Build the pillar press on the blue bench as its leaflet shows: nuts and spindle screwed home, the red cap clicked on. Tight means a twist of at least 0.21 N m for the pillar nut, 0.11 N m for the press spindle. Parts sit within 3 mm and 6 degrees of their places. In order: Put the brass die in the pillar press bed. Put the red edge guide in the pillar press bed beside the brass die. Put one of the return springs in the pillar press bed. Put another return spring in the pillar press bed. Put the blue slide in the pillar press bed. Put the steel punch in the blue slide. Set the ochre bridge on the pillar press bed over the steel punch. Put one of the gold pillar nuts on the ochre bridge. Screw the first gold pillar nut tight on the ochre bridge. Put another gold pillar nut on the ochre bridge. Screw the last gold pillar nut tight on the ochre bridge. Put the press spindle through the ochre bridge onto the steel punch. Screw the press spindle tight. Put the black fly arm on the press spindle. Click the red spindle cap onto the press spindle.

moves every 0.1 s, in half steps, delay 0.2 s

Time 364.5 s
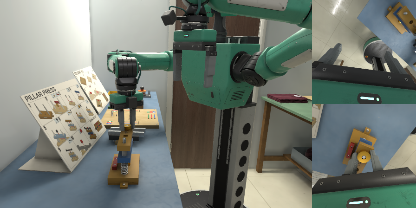C514 R473575450501600500584499554031e453522542 L521524401500600500447500585110e613484398

hold
hold
R499498503500500500510
R499498503500500500509
R501498504
hold
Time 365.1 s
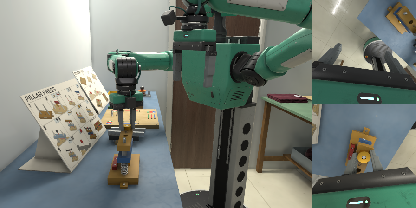C514 R473575450501600500587499549041e453522542 L521524401500600500447500585110e613484398

R501498504500476500500
R501498504497432499500
R501498502497400499500
R501498502499390498500
R501498504500390500500
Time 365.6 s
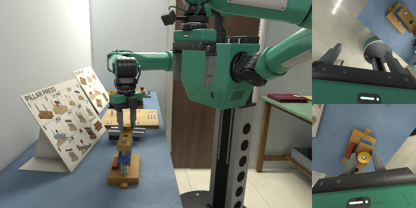C514 R473575450501600500566499575039e453522542 L521524401500600500447500585110e613484398

R501498504497390499500
R501498502497390499500
R501498502497390499500
R501498504498416501500
R501498504500460500500
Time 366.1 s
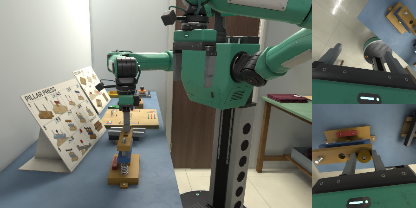C514 R473575450501600501469500595039e453522542 L521524401500600500447500585110e613484398

R501498504500490500500
hold
R501498502500500500461
hold
hold
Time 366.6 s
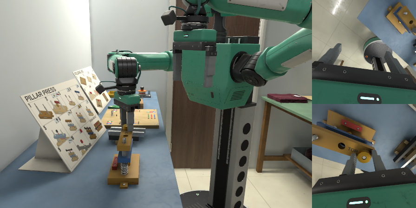C514 R473575450501600501444500583039e453522542 L521524401500600500447500585110e613484398

hold
R501498502500526500500
R501498502500570500500
R501498504501600502500
R503498503501612502500
